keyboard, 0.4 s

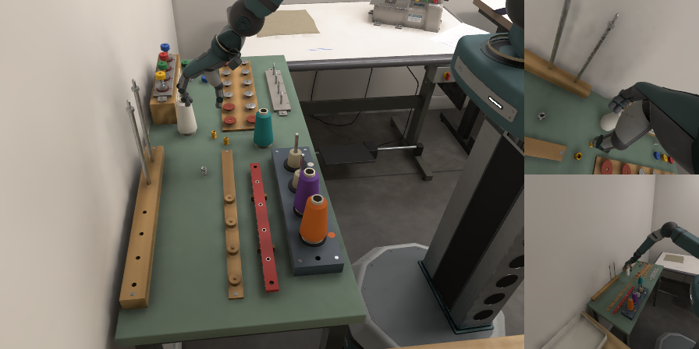R -143 542 868, 1 100 -1, -98 2 20, 62, tips 15 9 124, 21 85 125, 4 85 125. Base. Camera 1513, 0 67 74, 100 0 0

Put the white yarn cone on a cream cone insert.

> a49 f6 w54 e3
